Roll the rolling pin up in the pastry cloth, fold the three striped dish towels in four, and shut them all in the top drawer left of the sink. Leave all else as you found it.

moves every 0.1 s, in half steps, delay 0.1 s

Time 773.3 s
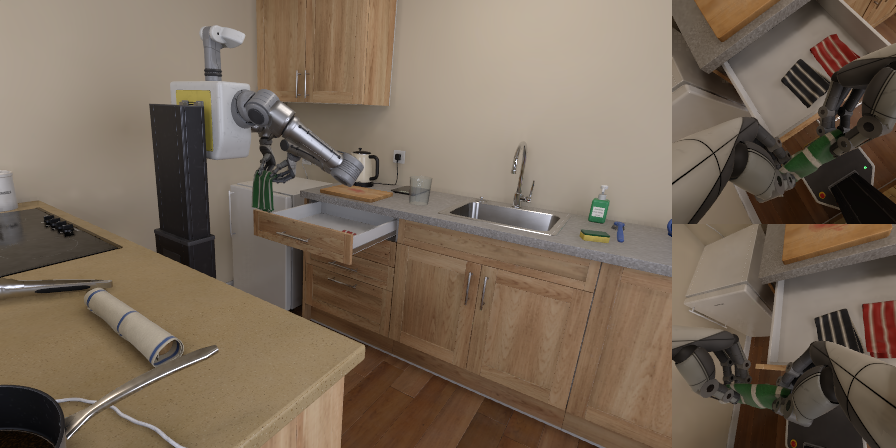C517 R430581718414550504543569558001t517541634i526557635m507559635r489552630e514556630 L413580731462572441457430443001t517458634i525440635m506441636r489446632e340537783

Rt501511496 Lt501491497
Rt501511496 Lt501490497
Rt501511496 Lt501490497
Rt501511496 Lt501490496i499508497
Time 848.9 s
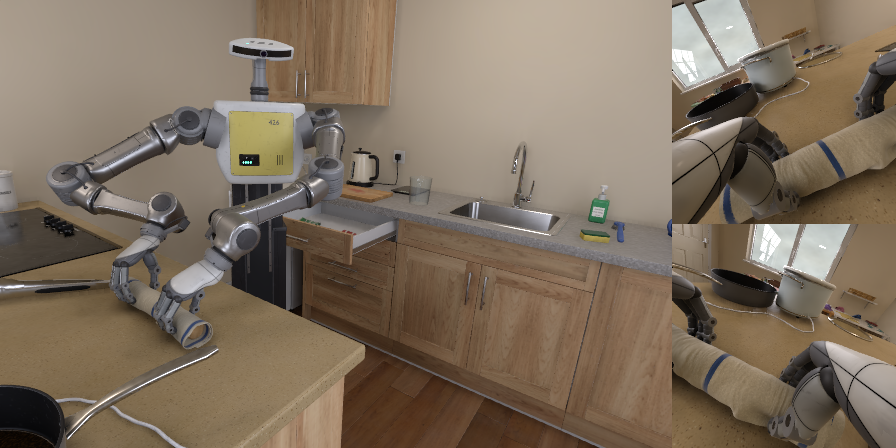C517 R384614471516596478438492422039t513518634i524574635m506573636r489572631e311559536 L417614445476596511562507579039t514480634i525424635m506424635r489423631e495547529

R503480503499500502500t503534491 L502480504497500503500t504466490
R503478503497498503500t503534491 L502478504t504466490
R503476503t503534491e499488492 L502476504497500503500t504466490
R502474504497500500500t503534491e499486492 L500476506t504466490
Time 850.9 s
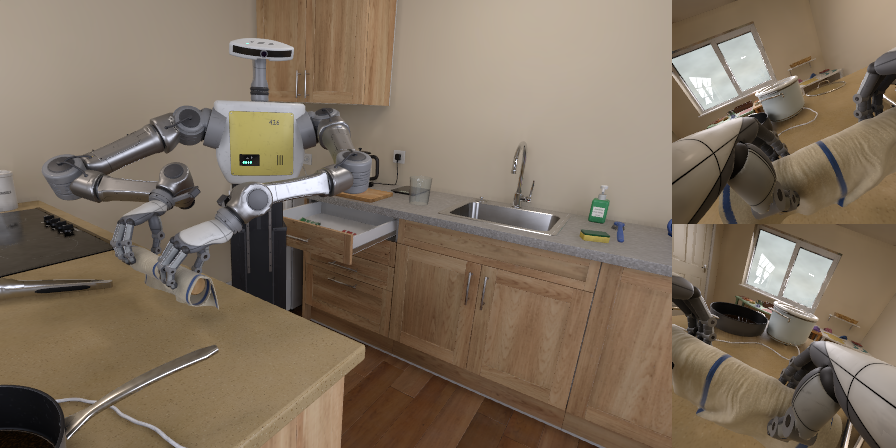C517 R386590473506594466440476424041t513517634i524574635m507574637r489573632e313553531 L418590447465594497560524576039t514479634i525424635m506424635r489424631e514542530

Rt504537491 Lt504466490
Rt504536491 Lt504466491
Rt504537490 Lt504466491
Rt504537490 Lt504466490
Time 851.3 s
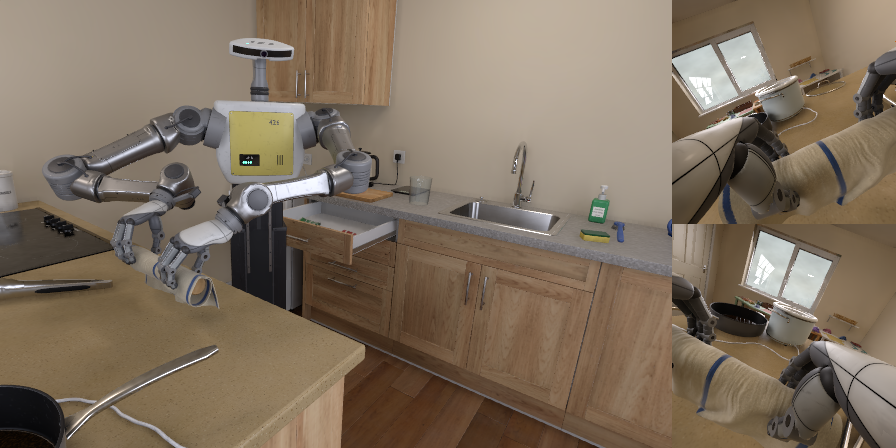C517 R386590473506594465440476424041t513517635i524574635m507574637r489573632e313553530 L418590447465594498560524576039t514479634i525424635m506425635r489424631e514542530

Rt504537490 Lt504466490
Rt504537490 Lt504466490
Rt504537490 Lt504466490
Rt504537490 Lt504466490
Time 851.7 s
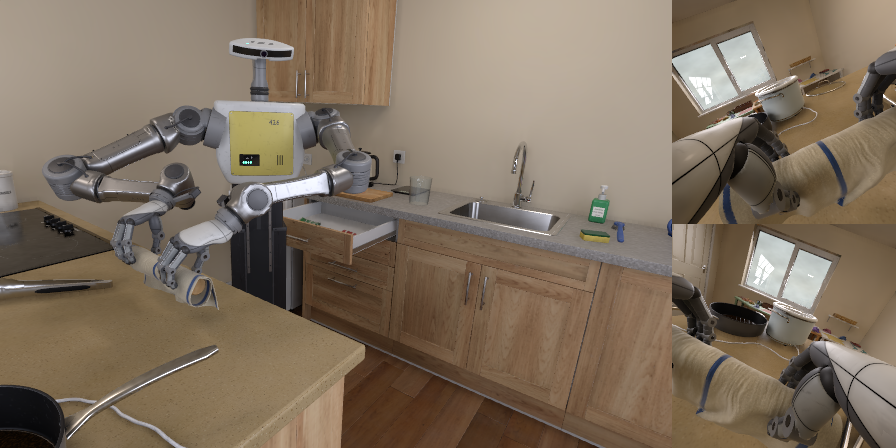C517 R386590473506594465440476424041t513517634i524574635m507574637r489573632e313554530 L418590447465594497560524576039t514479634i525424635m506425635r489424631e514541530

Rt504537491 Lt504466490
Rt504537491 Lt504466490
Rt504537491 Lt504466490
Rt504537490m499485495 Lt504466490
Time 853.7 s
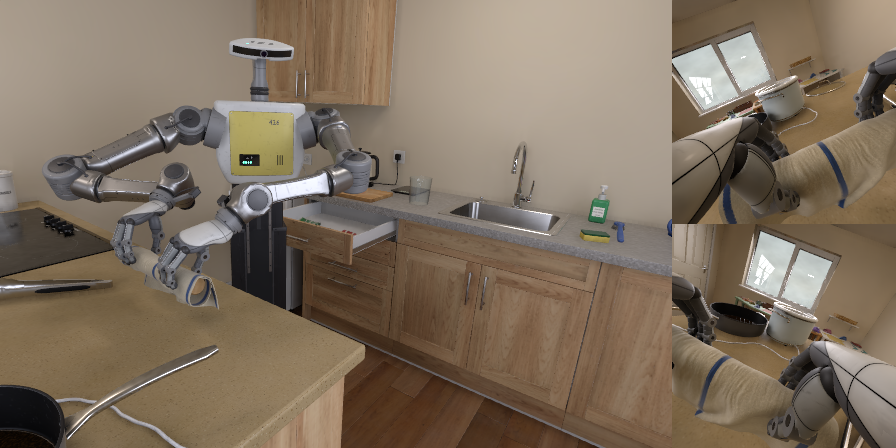C517 R386590473506594465440476424041t513517635i524573635m506574637r489573632e313553531 L418590447465594497560524576039t514479635i525423636m506424636r489423631e514542530

Rt504537490 Lt504466490
Rt504537490 Lt504466490
Rt504537490 Lt504466490
Rt504537490 Lt504466490
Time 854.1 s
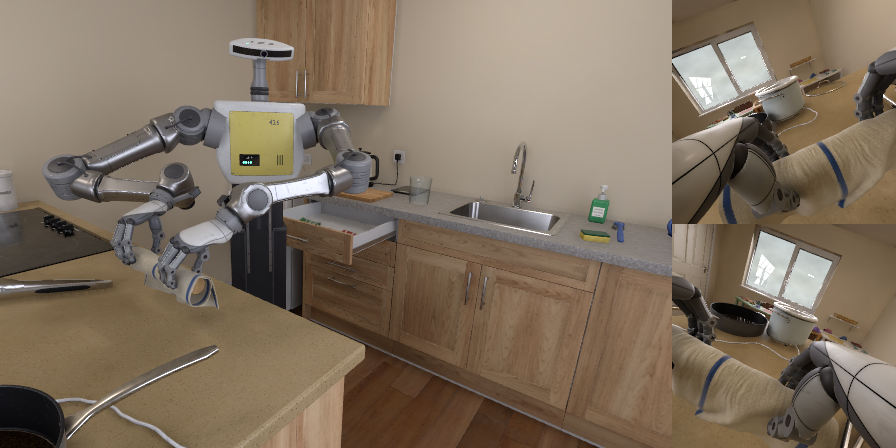C517 R386590473506594465440476424041t513517635i524573635m506574637r489573632e313553531 L418590447465594497560524576039t514479635i525424636m506424636r489423631e514542530

Rt504537490 Lt504466490
Rt504537490 Lt504466490
Rt504537490 Lt504465490
Rt504537490 Lt504465490
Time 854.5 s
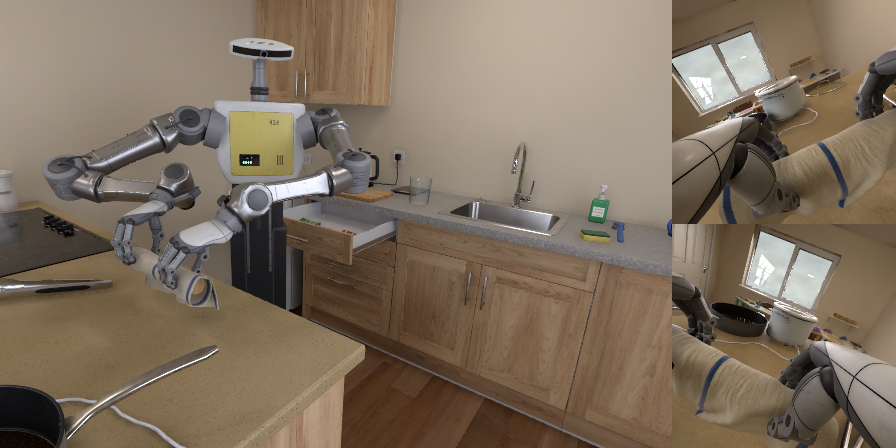C517 R386590473506594465440476424041t513517635i524573635m506574637r489573632e313553531 L418590447465594497560524576039t514479635i525424636m506424636r489424631e514542530

Rt504537490 Lt504465490
Rt504537490 Lt504465490
Rt504537490 Lt504465490
Rt504537490 Lt504465490
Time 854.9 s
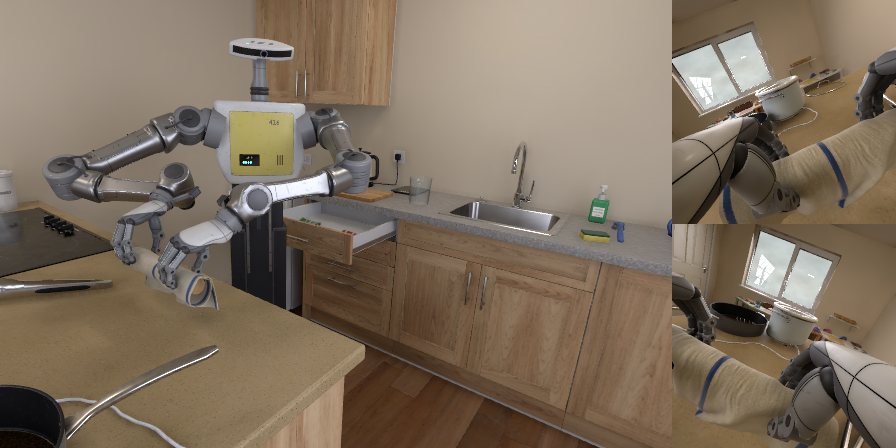C517 R386590473506594465440476424041t513517635i524573635m506574637r489573632e313553531 L418590447465594497560524576039t514479635i525424636m506424636r489423631e514542530

Rt504537490 Lt504465490
Rt504537490 Lt504465490
Rt504537490 Lt504465490
Rt504537490 Lt504465490
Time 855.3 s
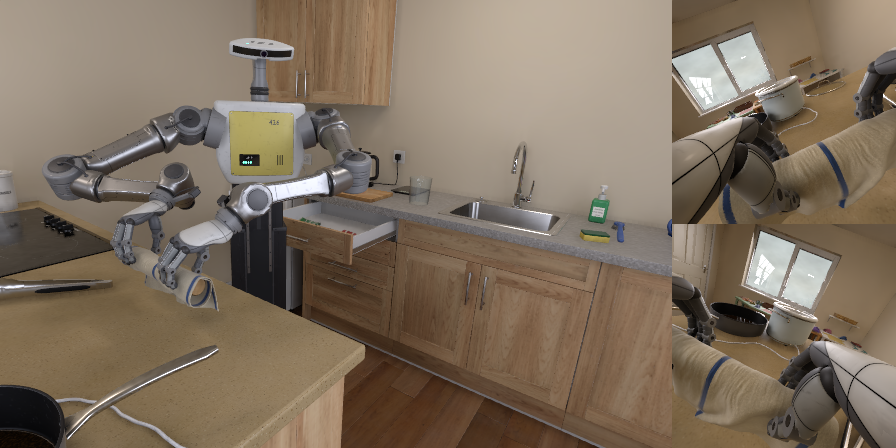C517 R386590473506594465440476424041t513517635i524573635m506574637r489573632e313553531 L418590447465594497560524576039t514480635i525424636m507424636r489424631e514542530

Rt504537490 Lt504465490
Rt504537490 Lt504465490
Rt504537490 Lt504464490
Rt504537490 Lt504464490
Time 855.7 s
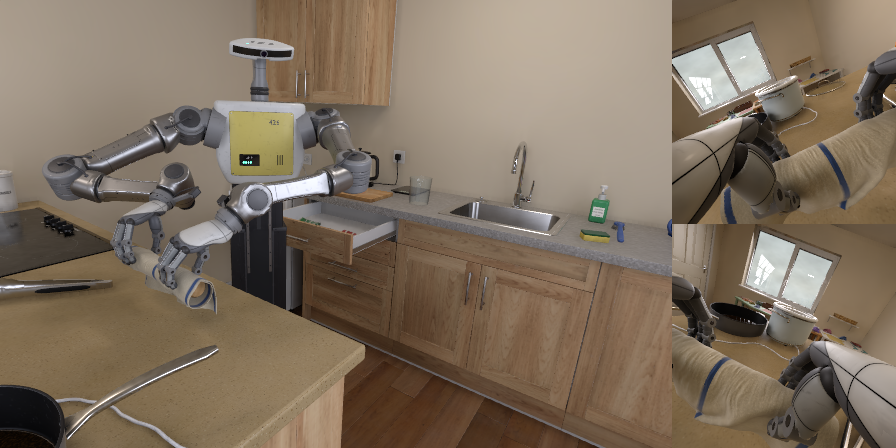C517 R386590473506594465440476424041t513517634i524573635m506574637r489573632e313553531 L418590447465594498560524576040t513480635i525424636m507424636r489423631e514541530

Rt504537490 Lt504464490r500504499
Rt504537490 Lt504464490m500511496
Rt504537490 Lt504464490
Rt504537490 Lt504464490r500503499
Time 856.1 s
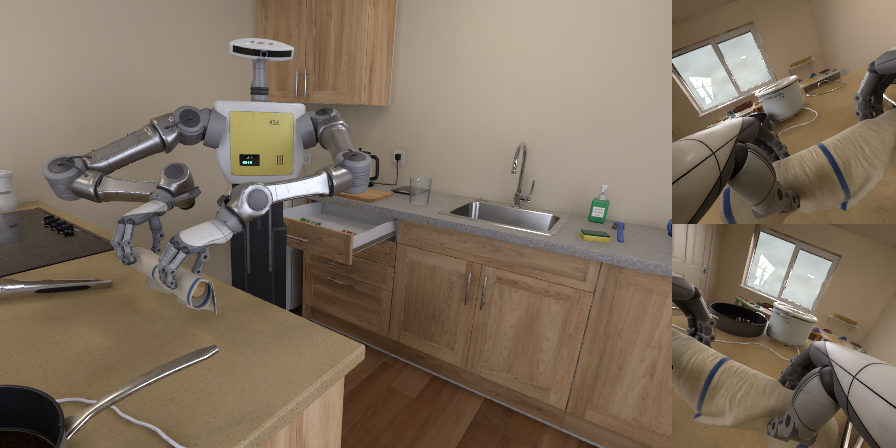C517 R386590473506594465440475424040t513517634i524573635m506574637r489573632e313553531 L418590447465594497560525576040t513480635i525424636m507424636r489423631e514542530

Rt504536491 Lt504464490
Rt504535491 Lt504464490r500503500
Rt503533492i499486496m500486495 L502498504t504464490r500503500
Rt504534492 Lt504464490r500503500
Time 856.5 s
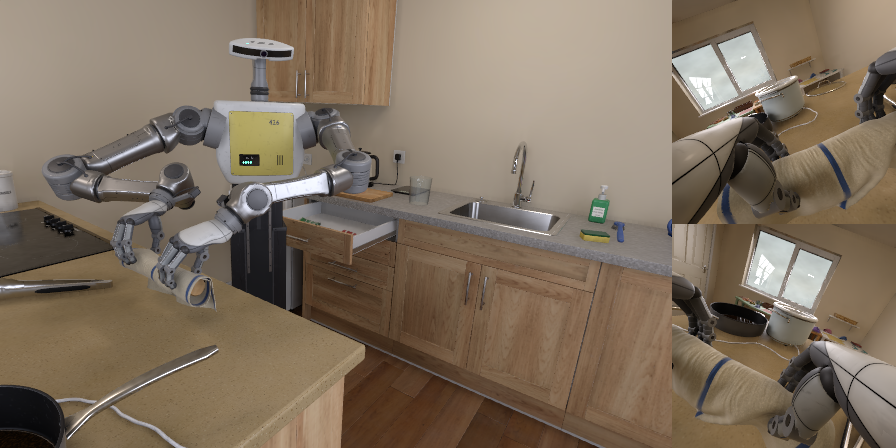C517 R386590473506594466440476424038t513518634i524572635m506573637r489572632e313553531 L418590447465594497560524576040t513480635i525424636m507424636r489423631e514542530

Rt504534491i499485496 Lt504464489r500504499
Rt504535491m500485495 Lt504464490
Rt504535490i499484495 Lt504464490
Rt504536490 Lt504464490
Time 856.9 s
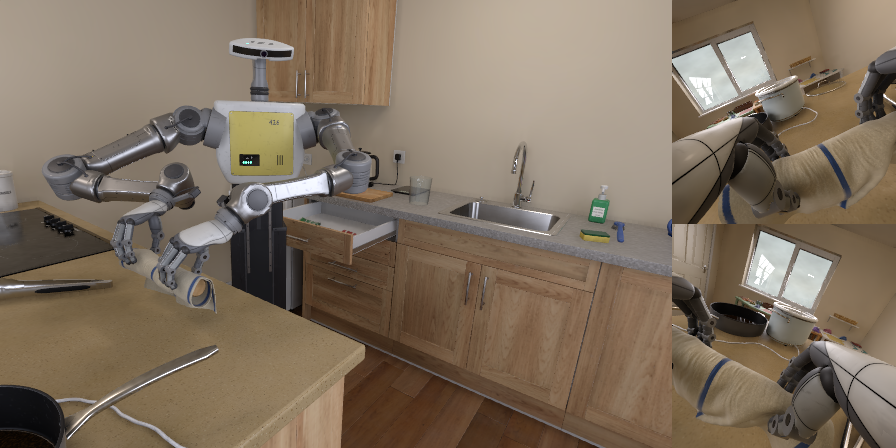C517 R385590473506594465440476424037t513519635i524571635m507573637r489572631e313553531 L418590447465594497560524576040t513480635i525424636m507424636r489423631e514542530

Rt504536490 Lt504464490r500504499
Rt504536490 Lt504464490
Rt504536490m499484494 Lt504464489
Rt504536490i498484495 Lt504464489
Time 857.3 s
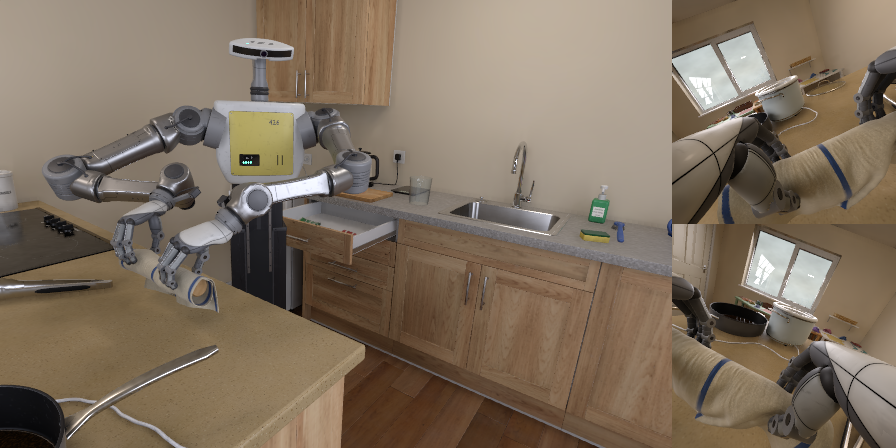C517 R386590473506594466440476424036t513520635i525571635m507573637r489572631e313553530 L418590447465594497560525576040t513480635i525424636m507424636r489423631e514542530

Rt502523492i499490497m499488496r500497499 Lt504464489
Rt500511496i499492498m500494499 Lt504465490r500502500
Rt500511496 Lt504465490r500502500
Rt500513495i499490497m500494498 Lt504466490
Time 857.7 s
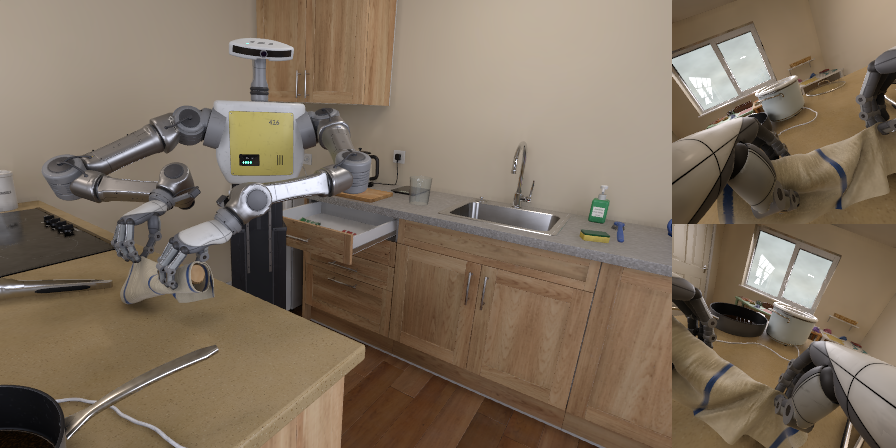C517 R385590473506594465440476424000t518545629i524560633m506559633r489567630e313553530 L418590447465594497560524576039t514478635i525422636m507423636r489426631e514541529

Rt500514495i499489497m499493498 Lt504466490r500503499
Rt500515494 Lt504466490
Rt501516494i499488496m500492497 Lt504466490
Rt501516493i498487495m500493497 Lt504466490r500502500
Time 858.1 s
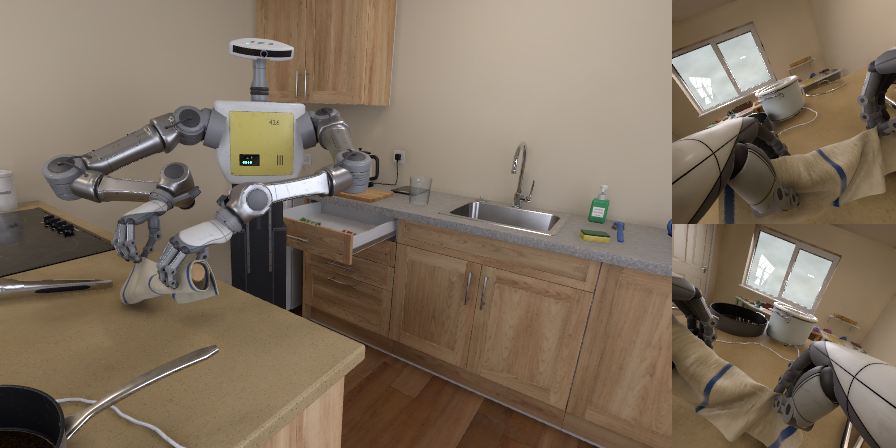C517 R386590473506594465440476424000t518545630i524559634m506556634r489567630e313553530 L418590447465594497560524576039t514478635i525422636m507424636r489427630e514541530

Rt501517493m500493497 Lt504466490
Rt501517493i498487495m500492497 Lt503468491i498518495m499510497
Rt501517493 Lt504466490i498520495m499511497r500503500
Rt501518493i498486495m499492497 Lt504465490
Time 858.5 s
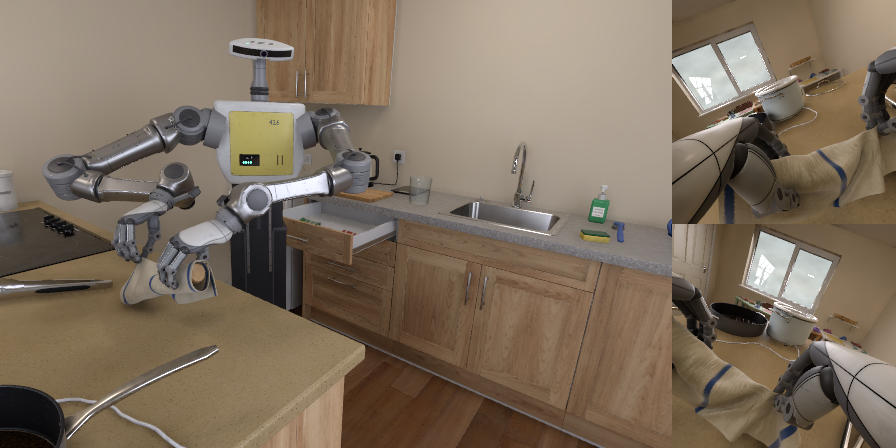C517 R386590473506594465440476424000t518545631i524559634m506556634r489567630e313553530 L418590447465594497560524576039t514479635i525423636m507424636r489427631e514541530

R509498502500496500500t501519492i497486494m499491496 L509496505500496500500t504465490r500503499
R523498501500490500500t501519492e509498489 L531498513500490500500t504465490
R537498500499486502500t502520492i498485494m500491496e514498483 L551496520499486502500t504464490m500512496
R544496501499484502500t502520492i498485494 L560496523499484502500t504464490r500505499
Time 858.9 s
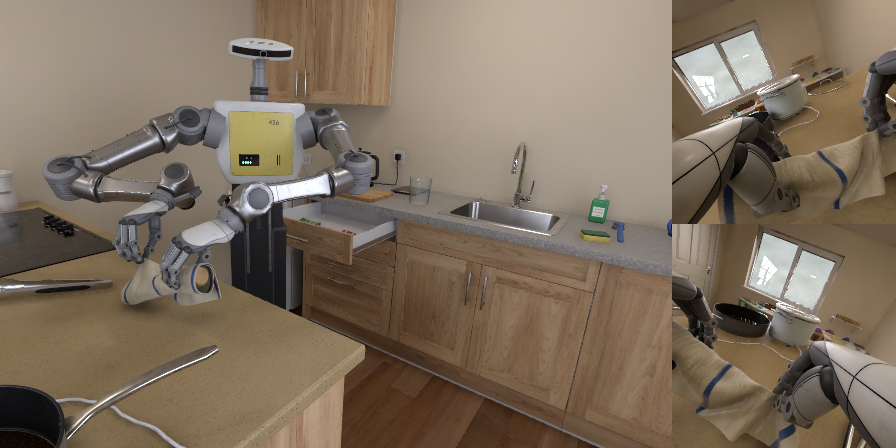C517 R387590472507594466443476422000t518545632i524558635m507555635r489567630e313553530 L420590448465594496557524578039t514479635i526425636m506423637r488425632e517543531

R543498503499482502500t502520491 L558498524499482502500t504464490r500504499
R538500501497482500500t502521490i496485493m499490495 L553498525499482502500t504464490
R538498501498482499500t502521490 L553496525498484499500t504464490i497518495r500505499
R541498501498482499500t502521490i497484493 L554498526498484499500t504464490
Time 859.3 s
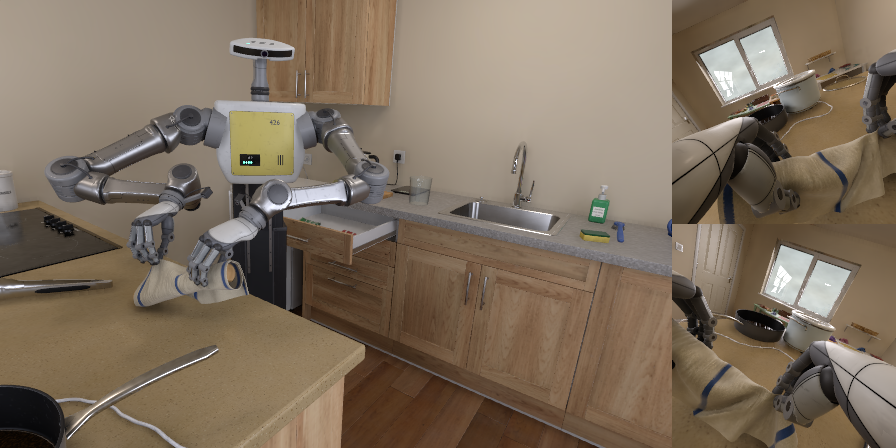C517 R396590472510593466453474416000t518545632i525558635m507555636r489567630e317554527 L432590451465593491546526585039t514479635i526425636m506423636r488425632e528551537

R543498503500482500500t502521490 L553498527500482500500t504464490
R541496504499482502500t502521490e516498485 L552498529499482502500t504464490
R540496506497482500500t502521491m498489495e515498486 L553498530498484499500t504464490r501506498
R540498508498484499500t502521491i495485494e513500488 L551496533498484499500t504464490
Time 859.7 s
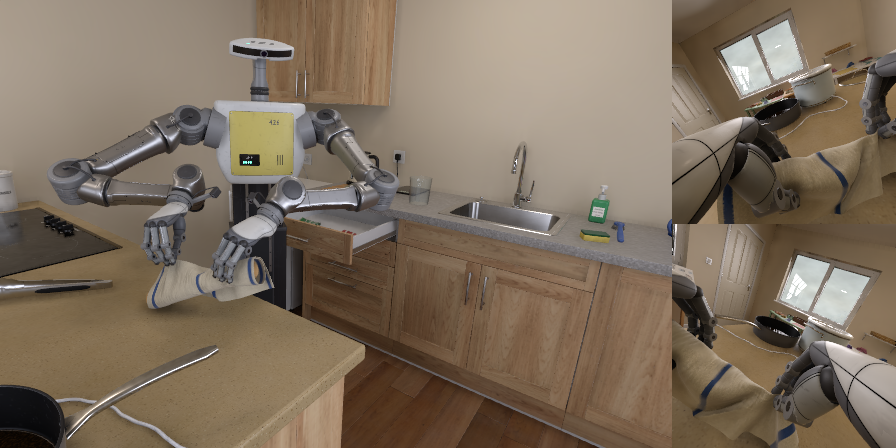C517 R405590472514593467465474410000t518545632i527557635m508555636r489567630e320555524 L443590456466593486535527590039t514479635i525425636m506423636r488426632e537558545

R540498508498484499500t502521491 L549498535498482499500t504464489
R539498510497482500500t502522490 L548500536500482500500t504464489r500505499e532518536
R539498513497482500500t502523490i496484493m498489495 L547500538500484500500t504464489e531516535
R541496514500482500500t502523490 L545498539498484499500t504464489e528518535
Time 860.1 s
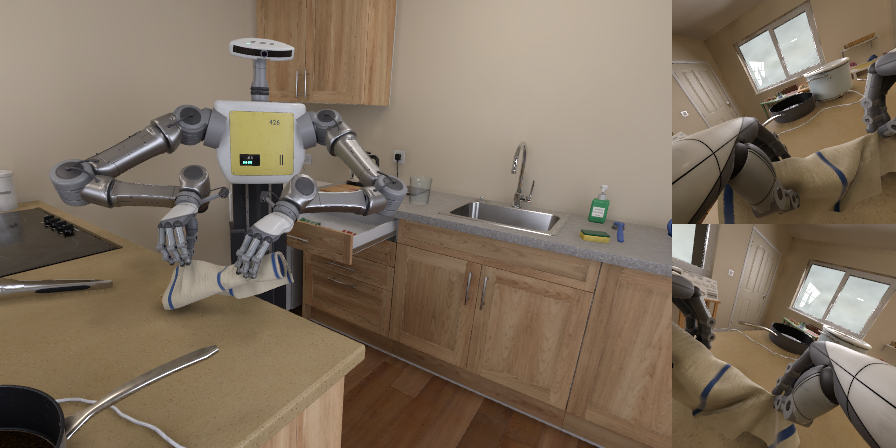C517 R414590473518593468476472407000t518545633i525557635m507555636r489567630e323555522 L454590463468593480523528593039t514479635i525425636m506424636r489426632e544563553

R539498516500482500500t502523490 L544498541498484499500t504464490e527520536
R538498517498482499500t502523490m500490495 L541498541500484500500t504464490e524518537
R537498519498484499500t502523490 L540498542500484500500t504464490e523518538
R537498519498484499500t502523490 L537496545498484499500t504464489e521516537
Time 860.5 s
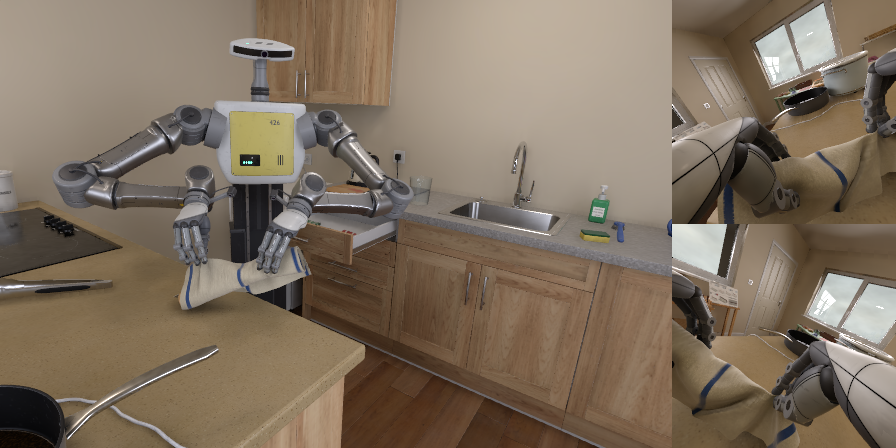C517 R422590476522593470489472405000t518545633i526557636m506553636r489567630e326556520 L464590470471593476511528595039t514479635i525425636m506423636r488426632e550567561

R535498520500484500500t502523489m499489494 L537496545498484499500t504464489m501513496e521516537
R536498523500484500500t502523489i495483493 L537498545500484500500t504464489e518514537
R536498523497484500500t502523489 L536500547500484500500t504464489e518514537
R536498523497484500500t502523489 L533496547498484499500t504463489e515514534
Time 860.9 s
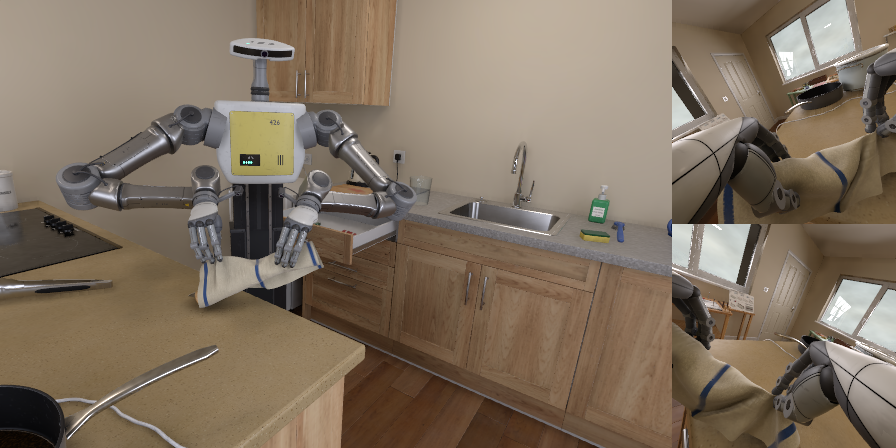C517 R430590480526593472500471404000t518545633i525557636m504551636r489567630e329557518 L472590480474592472500529596038t514480635i525426636m507424636r488426632e555571570

R534498524500482500500t502523489i499482492 L533498547498484499500t504463489r500505498e512514535
R533498526498482499500t502523489m502492495r500499500 L532498546498484499500t504463489e512512535
R533498526498484499500t502523489 L530498547501484498500t504463489
R533498526498484499500t502523489 L532498549501484498500t504462489i499517495m499512496r501504499
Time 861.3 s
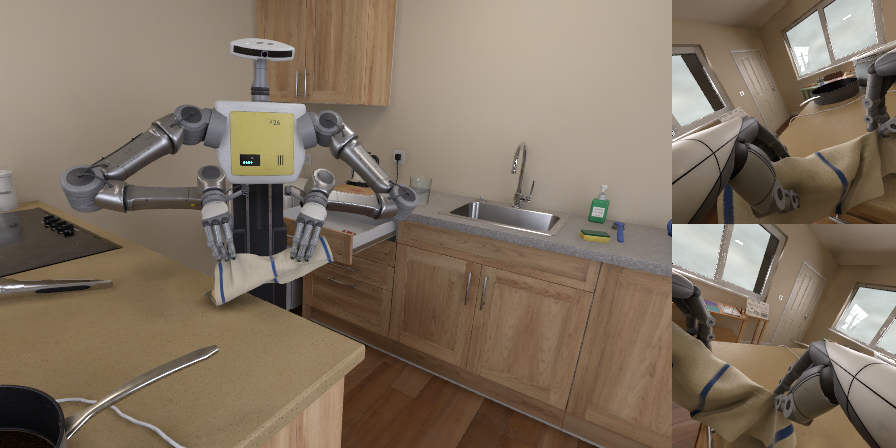C517 R438590484529592474512470405000t518545633i523558636m504551635r489567630e332559517 L479590489477592467488531594039t513480635i525427636m507425636r488427631e558575579

R533498526500484500500t502523489 L531498550498484499500t504462489
R535500527500484500500t502523490 L528498550498484499500t504462489
R529498525498488499500t502523490e518502492 L524498542498486499500t504462489
R515498513t502523490i498481492 L512500523t504462489
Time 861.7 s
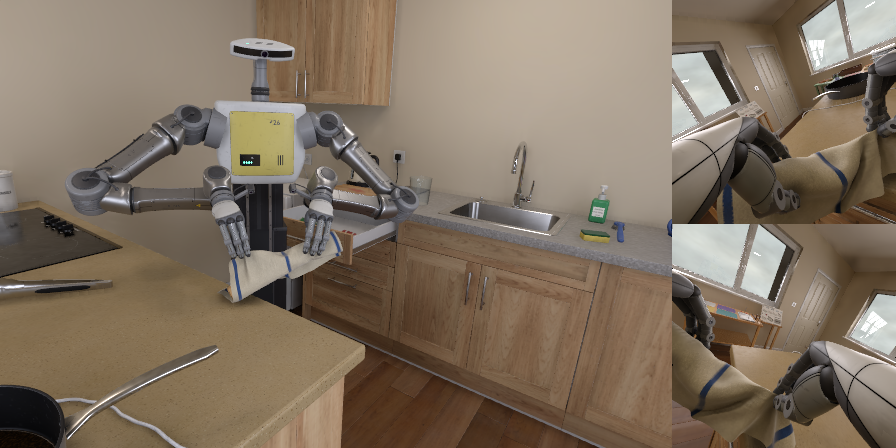C517 R446590490532592477523469408000t518545633i523558636m506552636r489566630e336560515 L486590499481592465477531592038t513480635i526428636m506424637r489426632e560578588

R503498505501498498500t502523489 L502498507501498498500t504462489
R499498502t502523489 Lt504462489
Rt502523489i493484493 Lt504462489
Rt502523489i493485493 Lt504463489
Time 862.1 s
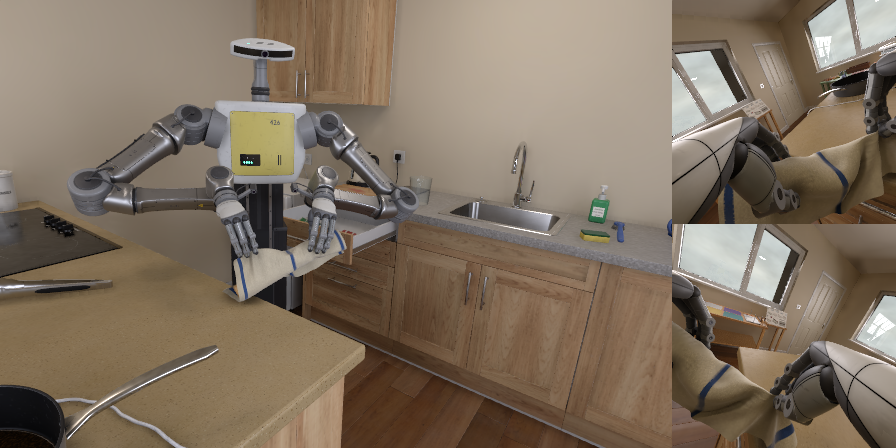C517 R448590491533592478525469408000t518546633i529555636m506552636r489566630e337560515 L488590502483592464474531591038t514480635i526427636m506424637r489426632e561579590

Rt502523489 Lt504462489
R497498503t502523489i497482492 Lt504463489
Rt502523489 Lt504463489
Rt502523489 Lt504463489
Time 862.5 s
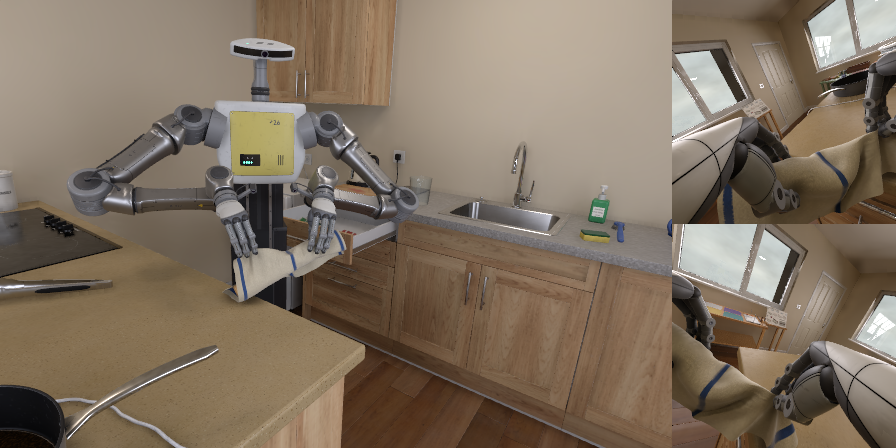C517 R447590491533592478525469408000t518546633i526556636m506552636r489566630e337560515 L488590502483592464474531592037t514479635i526428636m506424637r489425632e561579590

Rt502523489 Lt504463489
Rt502524489 Lt504463489
Rt502524489 L500498503t504463489
Rt502524489 Lt504463489
